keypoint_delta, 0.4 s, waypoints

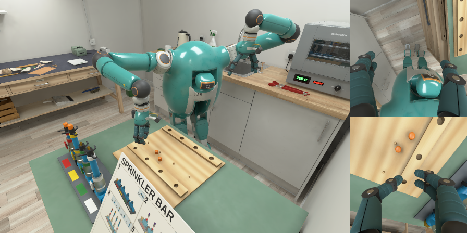R -134 534 655, -3 100 -6, -27 -7 -96, 23, tips 0 -21 145, 12 20 147, -12 20 146. L 342 304 913, 0 100 0, -93 0 -36, 126, tips 0 75 145, 12 -74 147, -12 -74 147. Base. Camera 635, 1 53 84, 100 -2 0

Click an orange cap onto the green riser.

R540534513504500497494501510t500501500i500500500m500500500 L500500500 B500500500
